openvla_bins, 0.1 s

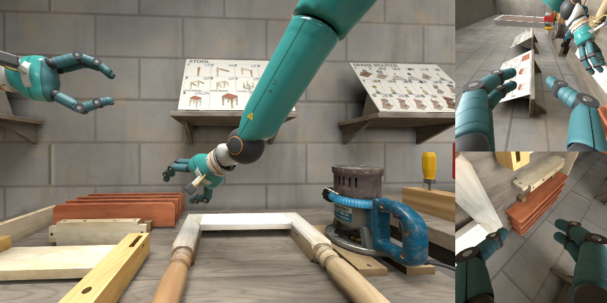R -123 97 454, -67 47 58, -65 -75 -14, 73, tips 0 -46 145, 12 44 147, -12 45 147. L -277 -147 379, 94 0 35, 0 100 0, 46, tips 0 32 146, 12 -31 146, -12 -31 147. Base. Head 8 0. Camera 960, 0 -100 0

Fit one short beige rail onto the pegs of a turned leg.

128 128 128 128 128 128 149 128 128 128 128 128 128 128 128 128 128 128 128 128 128 128 92 128 128 128 128 128 128 128 128 128 133 124 127 128 128
